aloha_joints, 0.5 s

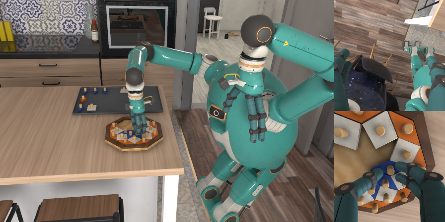R joints 123 47 -81 94 106 -85 -27, 498 -30 48, -3 5 -100, -17 98 5, 20, tips 0 -19 146, 12 18 147, -12 18 147. L joints 46 141 -2 88 140 -109 100, 336 425 321, 0 0 -100, 0 -100 0, 126, tips 0 75 145, 12 -74 147, -12 -74 147. Torso joints 396. Base. Camera 752 968 702, -31 -82 -48, -94 34 3
[0.810, 2.462, -0.039, 1.543, 2.435, -1.910, 1.749, 1.00, 0.000, 0.075, 0.145, 0.012, -0.074, 0.147, -0.012, -0.074, 0.147, 2.143, 0.828, -1.418, 1.635, 1.844, -1.491, -0.479, 0.16, 0.000, -0.019, 0.146, 0.012, 0.018, 0.147, -0.012, 0.018, 0.147, 0.396, 0.000, 0.000, 0.000]

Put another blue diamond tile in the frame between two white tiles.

[0.813, 2.466, -0.037, 1.537, 2.437, -1.915, 1.747, 1.00, 0.000, 0.075, 0.145, 0.012, -0.074, 0.147, -0.012, -0.074, 0.147, 2.190, 0.942, -1.398, 1.702, 1.900, -1.536, -0.478, 0.18, 0.000, -0.020, 0.146, 0.012, 0.020, 0.146, -0.012, 0.019, 0.147, 0.394, 0.000, 0.000, 0.000]
